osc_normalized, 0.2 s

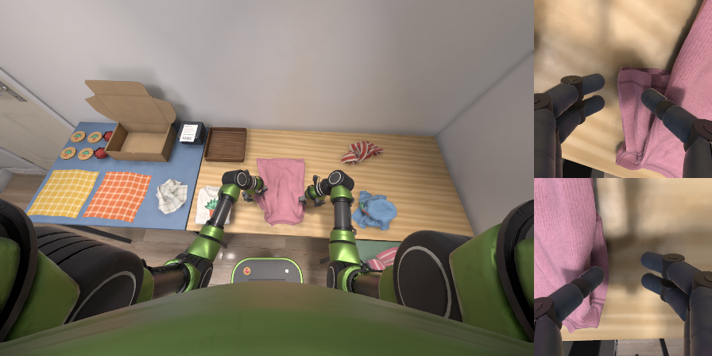R 424 -206 39, 0 0 -100, 0 -100 0, 34, tips 0 -26 145, 12 25 146, -12 25 147. L 460 56 38, 0 0 -100, 38 -93 0, 34, tips 0 26 145, 12 -25 146, -12 -25 146. Base. Head 0 63. Camera 96 0 943, 45 0 -89, 0 -100 0

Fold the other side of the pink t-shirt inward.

[0.001, 0.000, -0.060, 0.000, 0.000, 0.000, 0.46, 0.000, 0.000, 0.000, 0.000, 0.000, 0.000, 0.000, 0.000, 0.000, -0.001, -0.001, -0.059, 0.000, 0.000, 0.000, 0.46, 0.000, 0.000, 0.000, 0.000, 0.000, 0.000, 0.000, 0.000, 0.000, 0.000, 0.000, 0.000, 0.000, 0.000]
